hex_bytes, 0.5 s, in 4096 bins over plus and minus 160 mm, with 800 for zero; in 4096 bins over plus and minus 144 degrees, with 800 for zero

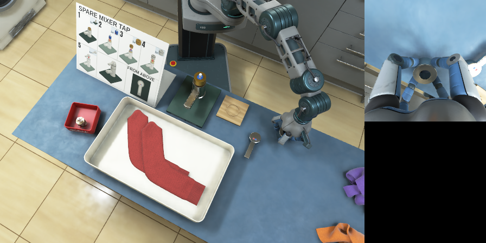R 417 1026 380, 0 100 0, -81 0 59, 48, tips 0 -33 157, 32 0 157, 0 34 157, -35 0 157. Base. Camera 1057, 0 92 39, 100 0 0

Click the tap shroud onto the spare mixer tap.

7FE7FB54F7FF8007F9CD180085C7BE77780078280076E77D89380077D800800800
